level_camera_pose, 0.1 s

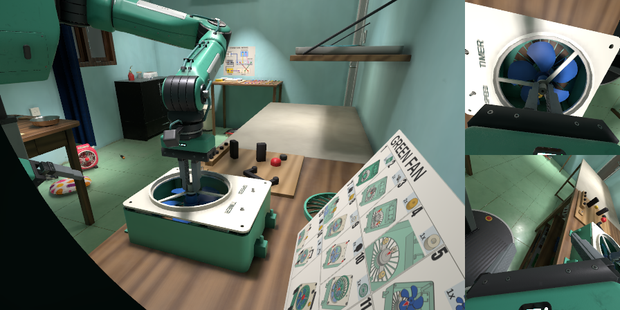R -398 290 511, 28 57 77, 78 -61 17, 110. L -98 287 535, 0 100 0, -94 0 33, 15. Base. Camera 1153, 0 37 93, 100 1 0
R401572378528557577578439517110 L475572384500600500406500533015 B500500500

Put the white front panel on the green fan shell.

L475572384501600500406501533000
